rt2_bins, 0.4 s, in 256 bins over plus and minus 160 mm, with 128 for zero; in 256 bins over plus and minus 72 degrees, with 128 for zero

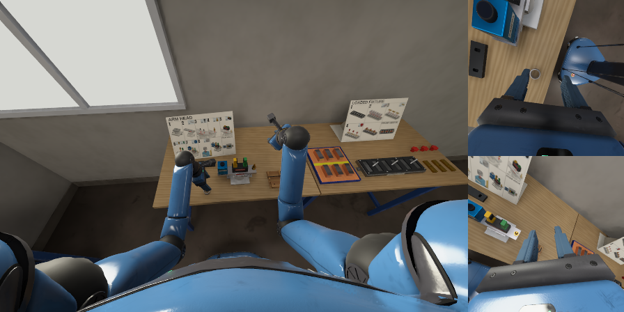R 578 -218 388, 71 -1 -71, 49 -71 50, 35. L 487 106 167, 2 -28 -96, -99 -12 2, 64. Base. Camera 103 -5 893, 60 -4 -80, -7 -100 0

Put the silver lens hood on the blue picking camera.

0 128 128 128 128 128 128 160 140 140 62 147 130 132 82 128 128 128
